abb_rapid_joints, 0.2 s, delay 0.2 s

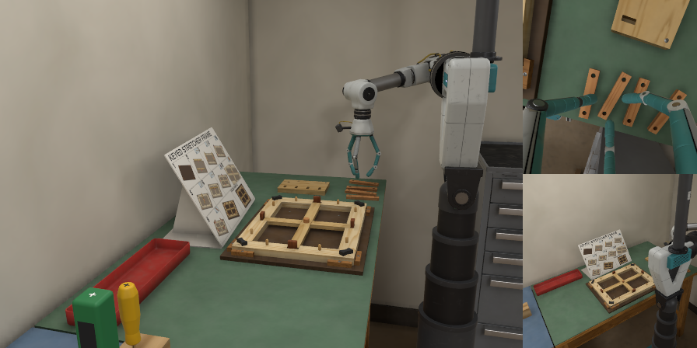R joints 87 93 -99 129 -98 80 -40, 295 -354 81, 0 0 -100, -22 -97 0, 44, tips 0 -28 199, 25 14 199, -25 14 199. Torso joints 417. Base. Camera 163 1333 556, 28 -92 -27, -96 -28 -2
MoveAbsJ [87.2,92.5,-99.4,129.2,-98.2,79.9,-39.7], vmax, fine, tool0;
g_MoveTo 43.7;
Set_thumb [0.0,-28.3,199.1];
Set_index [24.6,14.1,199.3];
Set_middle [-24.6,13.9,199.5];
Set_torso [417.4];
Set_base [0.0,0.0,0.0];

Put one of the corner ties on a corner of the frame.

MoveAbsJ [84.2,93.8,-101.3,127.5,-101.0,75.7,-43.5], vmax, fine, tool0;
Set_thumb [0.0,-28.3,199.0];
Set_index [24.4,14.0,199.5];
Set_middle [-24.7,13.9,199.4];
Set_base [-0.1,-0.2,0.0];
